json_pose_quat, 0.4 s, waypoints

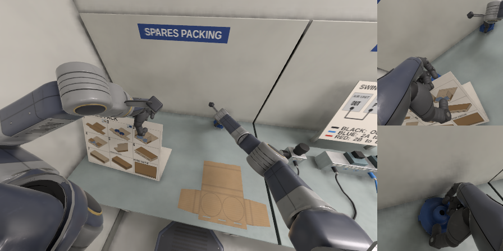R 745 -103 8, 22 22 -95, 72 -70 0, 29, tips 16 17 107, 16 77 107, 6 44 74, -10 40 66, -22 39 60. L 377 195 333, 0 0 -100, -100 0 0, 29, tips 16 -17 107, 16 -77 108, 6 -44 75, -10 -40 66, -22 -39 60. Base. Camera 112 14 658, 66 11 -75, 16 -99 0
{"right": {"position": [0.745, -0.103, 0.008], "rotation": [0.061, -0.909, -0.385, -0.145], "gripper": 0.029, "thumb": [0.016, 0.017, 0.107], "index": [0.016, 0.077, 0.107], "middle": [0.006, 0.044, 0.074], "ring": [-0.010, 0.040, 0.066], "little": [-0.022, 0.039, 0.060]}, "left": {"position": [0.377, 0.195, 0.333], "rotation": [0.001, 0.707, -0.707, -0.001], "gripper": 0.029, "thumb": [0.016, -0.017, 0.107], "index": [0.016, -0.077, 0.108], "middle": [0.006, -0.044, 0.075], "ring": [-0.010, -0.040, 0.066], "little": [-0.022, -0.039, 0.060]}, "base": [0.000, 0.000, 0.000]}

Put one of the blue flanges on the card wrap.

{"right": {"position": [0.745, -0.104, 0.007], "rotation": [0.060, -0.909, -0.386, -0.146], "gripper": 0.010, "thumb": [0.017, 0.030, 0.107], "index": [0.017, 0.063, 0.108], "little": [-0.021, 0.040, 0.060]}, "left": {"index": [0.016, -0.077, 0.107], "little": [-0.021, -0.039, 0.059]}}
